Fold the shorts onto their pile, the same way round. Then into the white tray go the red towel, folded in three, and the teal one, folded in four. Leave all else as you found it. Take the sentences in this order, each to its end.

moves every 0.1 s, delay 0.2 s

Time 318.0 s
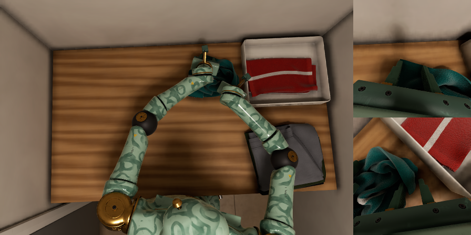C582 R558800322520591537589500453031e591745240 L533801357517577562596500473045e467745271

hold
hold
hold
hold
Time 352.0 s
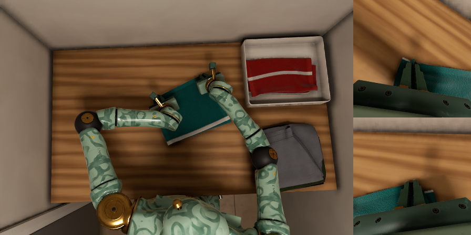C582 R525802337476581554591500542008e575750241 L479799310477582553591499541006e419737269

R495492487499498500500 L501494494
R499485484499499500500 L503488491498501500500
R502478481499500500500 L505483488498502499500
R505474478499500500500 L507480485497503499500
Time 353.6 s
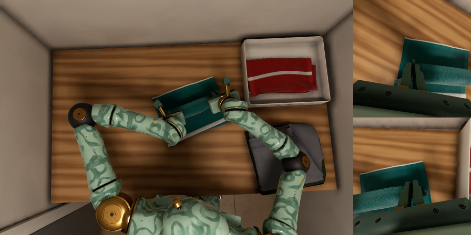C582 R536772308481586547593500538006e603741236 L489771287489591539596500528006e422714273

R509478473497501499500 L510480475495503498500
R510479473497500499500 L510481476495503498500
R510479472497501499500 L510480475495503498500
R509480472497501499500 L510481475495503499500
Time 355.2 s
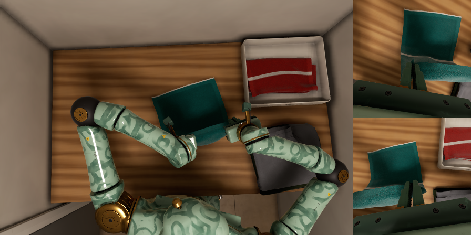C582 R548750281485591539594500535006e619721229 L498750263496597522598500518006e431694272

L502499497
R498499498
hold
hold
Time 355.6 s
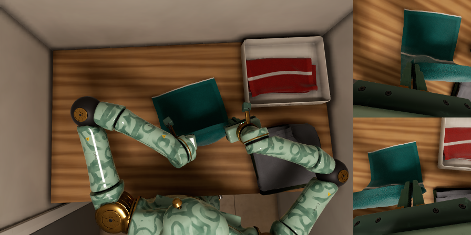C582 R547750281485591539594500535006e618721229 L498750263496597522598500518006e432694272

hold
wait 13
R497501502 L499501502501500500500
R496502506501501500500 L497504507502499500500
R494505511 L495508513504499501500
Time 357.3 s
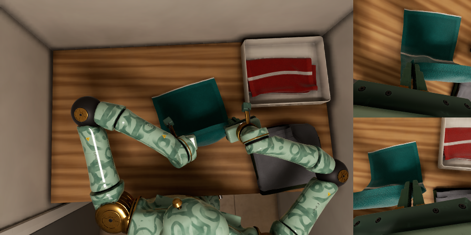C582 R547750281485591539594500535006e618721230 L498750263496597523598500519006e432694272

R492507515502501501500 L494510518506498501500
R491510520 L493513521507497501500
R491512522503501501500e481527510 L492515523507497501500
R491514522503501501500e480529509 L492516523507498502500
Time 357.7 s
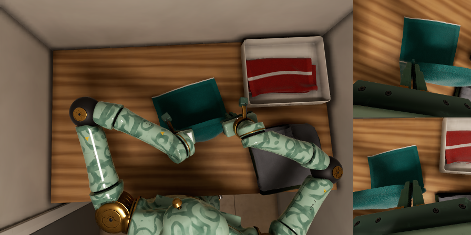C582 R545753288485590541594500534006e614724233 L496754271493595529598500522006e429698273

R491516522503501501500e481527508 L492517522506498501500
R491517521503501501500 L493518520506498501500
R491519521504501501495 L492519520506498501500e496534503
R491520521 L493519519506498502500e497534503
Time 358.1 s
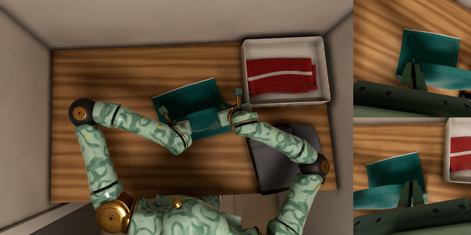C582 R542759297485589544595500532006e610731235 L493761280491593536597500525006e426703273

R492521520503500501500 L493519519506498502500
R492521520504501501500 L493520518505498501500
R492522519504501502500 L493520517505499501500
R492522518 L494521517505499501500
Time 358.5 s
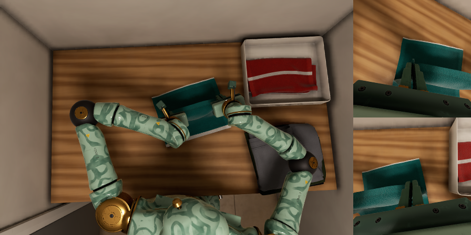C582 R538768306484587547595500532004e604738236 L490769289487589543596501528006e424713273

R493522517503500501500 L494521517504499501500
R493522517503500501500 L494522516504499501500
R493524517503500501500 L494522515504499501500
R493524516503500501500 L494522515504499501500
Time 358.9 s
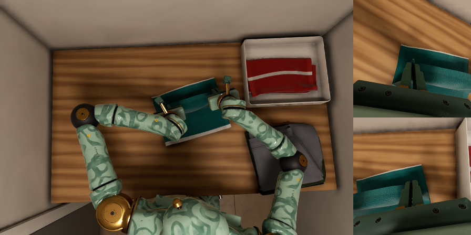C582 R535779316483584551595500532004e597746237 L487780299485586549596500529006e421724272

R494524515503500501500 L494523514503499501500
R494522513503500501500 L495522513503499501500
R495520511503501501500 L496520511503499500500
R496515508 L497515507503499500500
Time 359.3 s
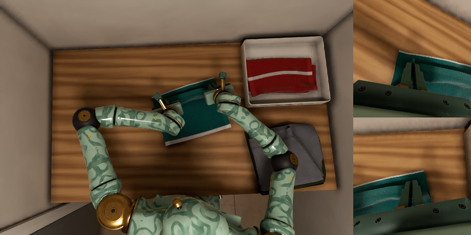C582 R533788323482583553595500532004e593749237 L484788305483584552595501530006e420730271

R497511504501500500500 L498510503
L499505500
hold
R500499497 L500499498
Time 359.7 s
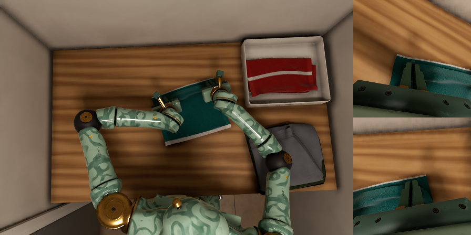C582 R531794327482581555595500532004e588752238 L483794308482582554595500531006e420734270

R500500497
hold
hold
R500500497
R500500498
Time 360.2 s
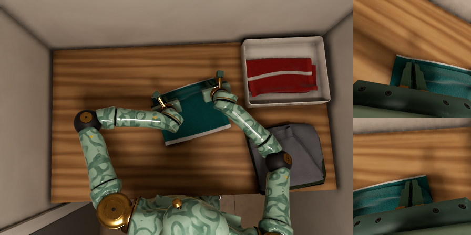C582 R531794327481581555595500532004e588752238 L483794309482582554595500531006e419734270

hold
R500500497
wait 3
R499504500501500501500 L497503504502500501500
R499508503502500501524 L494505509502500501522
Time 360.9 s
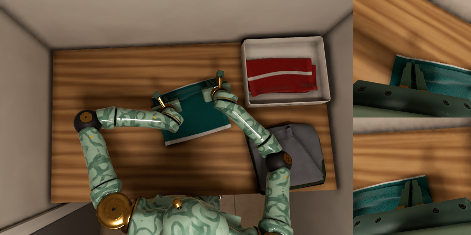C582 R532794327481581555595500532004e588752237 L483794309483582554595500531006e419734270

R500507502 L494504506
R500502499
R500499497
L500499497
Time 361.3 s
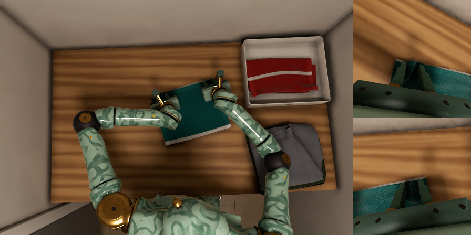C582 R532797329481580557595500532028e587753237 L481795312482581555595500531028e419735269

R500497495499501500500 L500498497
R501493493498503499506 L501495497499500500506
R502489491496505499500 L502490497497500499500
R502486489495506499504 L503487496496500498504
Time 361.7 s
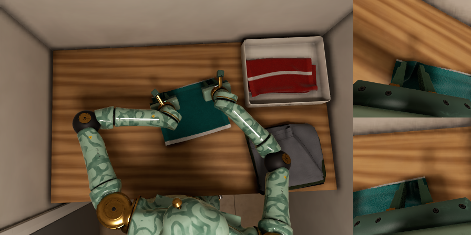C582 R532796328481580556595500531030e588753237 L481795312482581555595500531030e418735269

R502484488494506498500 L504486496495499498500
R502485488494506498500 L504487496495499499500
R502488490495505499500 L503489497496500499500
R501491493497503499500 L502492497
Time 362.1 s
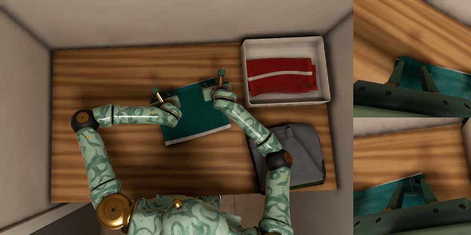C582 R533790325488585552597500522038e588750239 L483789311483585550595500532038e418732270

R500495495 L501495497499500499500
R500498496499501500503 L500498497499500500503
hold
R500499497500500500500
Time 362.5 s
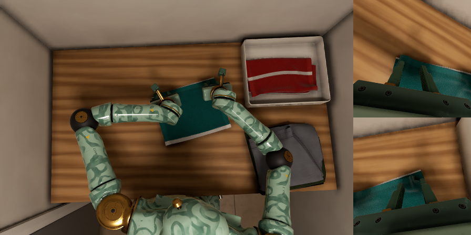C582 R534787323491586549598500518038e587747240 L483787311485587547595500532039e418729270

hold
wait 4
L500501498
hold
hold
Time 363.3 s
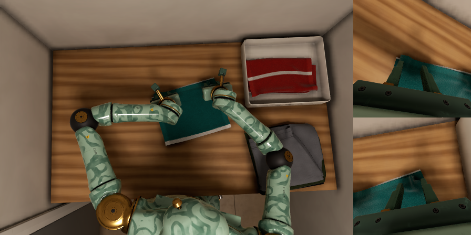C582 R534787323491587549598500518041e587747240 L483787311484587547595500531041e418729270

R499500497
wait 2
R500499496499503501500
R501498494498506502500 L502499499499500499500
R502497491497509503500 L503498499498500499500
R503496489495512504503 L504498499497500499503
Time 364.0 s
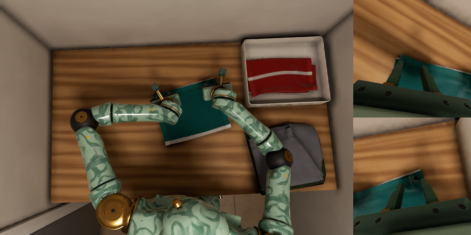C582 R534787323491587549599501515041e587747240 L483787311484587547595500531041e418729270

R503495487494515505500 L505498499496500499500
R502495486494517506500 L505498500496500498500
R502495485494518506500 L505497500496500498500
R502496485494518506503 L506498499496501499503
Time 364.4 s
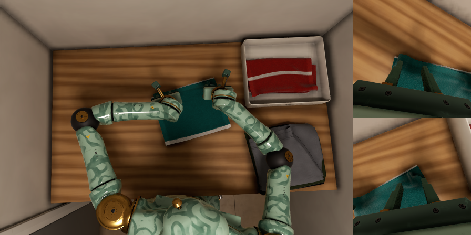C582 R535785319494590544600508496044e588747240 L485786312486589543595500531044e419729271

R502496486494518506500 L506498499496501499500
R502496486493518506500 L506498500496500498500
R501496486493518506500 L505498500496500498500
R500497486494518507504 L505499500496500499504
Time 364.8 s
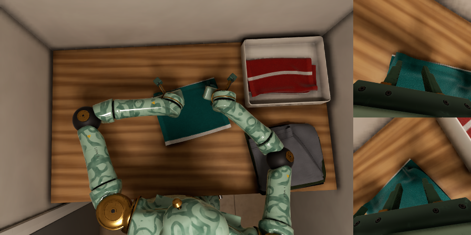C582 R536784315497592539595515473047e588747240 L487786312488592538595500531047e421728272

R500497486494518507500 L505499499496500499500
R501498486494517506500 L505499499496500498500
R500498486493518506500 L505500500496500498500
R500498486493518506503 L505500500496501499503
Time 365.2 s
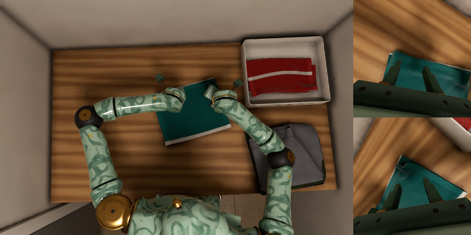C582 R536783310496595531583520448051e588746240 L489785313489594532595500531051e422728272

R500498487494518506500 L506499499496501499500
R500498487494518506500 L506499499496500498500
R500499487495518504500 L505500500496500498500
R500499488496518502500e492501502 L505500500496500499500
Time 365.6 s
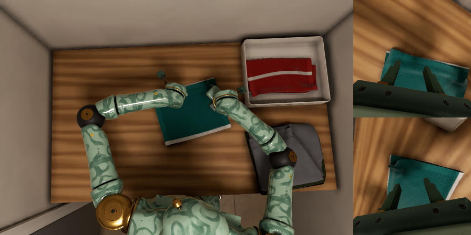C582 R537782306495597524564521426054e590745240 L492785314492596526595500530054e424728273

R500500488496519501500 L505500499496500499500
R499500488497520500503 L505500500497500499503
R499500488497520499500 L505501500497500498500
R498500488497519500500 L505501499497500498503
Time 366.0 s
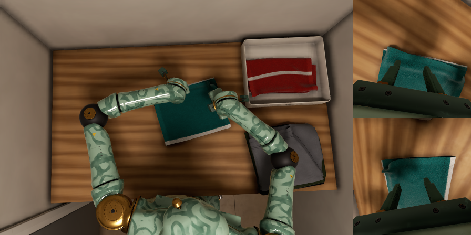C582 R537782301496598518541518411054e591744240 L494785314493598520595500530054e427728274

R497500488497519500500 L506501499496500499500
R497501488497520499500 L506501500496500499500
R496501488497520499500 L505501500497500499500
R495502488497519500503 L505502499497500499500
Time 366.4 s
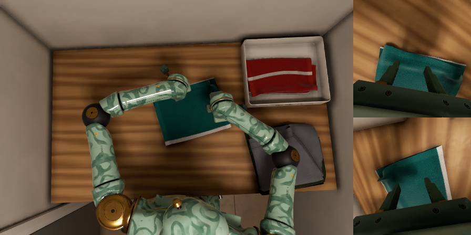C582 R536783297502599515514514402057e591741241 L496786315495599515595500530058e429728275

R495502488497519500500 L505502499497500499500
R495502488497520499500 L505502500497500498503
R494502488497520499500e486502504 L505502500497500498500
R493503488497519500500 L505502500496500499500
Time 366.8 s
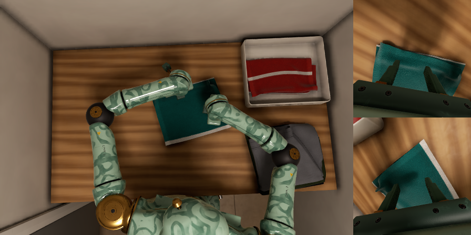C582 R534784292506599508482510402060e589737243 L499787315497600509595500530058e432729275

R493504488497519500500 L505502499496500499500
R492503489497519499503 L505502499497500499500
R491504488497520499500 L505503499497500498500
R491504488497520500500 L505503499497500498503
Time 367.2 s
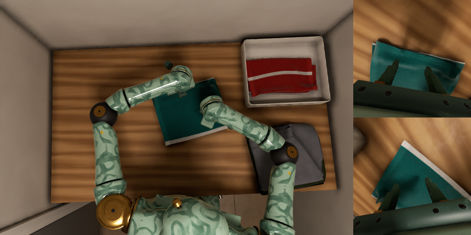C582 R532785289509600503459506409060e587736244 L501788316498600504595500530061e434730276

R491505489497519500500 L505504499497500499500
R490505489497519500500 L505504499497500499500
R490505489498519499500 L505504499496500499500
R489506488497519499503 L505503499496500499500
